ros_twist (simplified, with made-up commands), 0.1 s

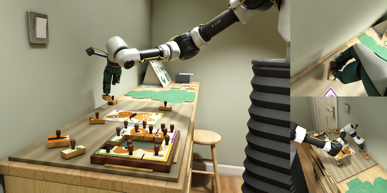R 291 -703 93, 6 -11 -99, -58 -81 5, 3, tips 15 36 124, 24 53 125, 6 56 125, -10 40 59, -21 39 54. Base. Camera 970 163 277, -72 -67 -19, -68 73 1

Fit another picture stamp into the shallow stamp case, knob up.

twist: {linear: {x: 0.061, y: 0.081, z: 0.035}, angular: {x: -0.01, y: -0.01, z: 0.73}}
gripper: {position: 0.000}
thumb: {thumb_x: 0.000, thumb_y: 0.000, thumb_z: 0.000}
index: {index_x: 0.000, index_y: 0.000, index_z: 0.000}
middle: {middle_x: 0.000, middle_y: 0.000, middle_z: 0.000}
ring: {ring_x: 0.000, ring_y: 0.000, ring_z: 0.000}
little: {little_x: 0.000, little_y: 0.000, little_z: 0.000}
cmd_vel: {linear: {x: 0.000, y: 0.000}, angular: {z: 0.00}}
